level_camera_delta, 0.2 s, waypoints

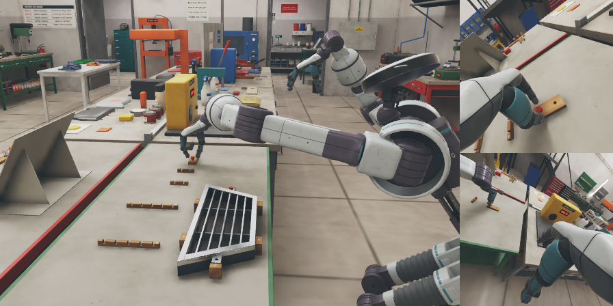R 362 294 1922, 0 100 0, -91 0 42, 119, tips 21 -14 152, 30 130 154, 6 130 155. L -167 564 1716, 1 100 0, 100 -1 -8, 13, tips 21 -35 154, 23 -81 155, 9 -54 93. Base. Camera 1489, 0 31 95, 100 0 0

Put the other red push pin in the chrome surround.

R500500500t500500500i500500500 L500508500500500500500t500500500i500500500m500500499 B500500500
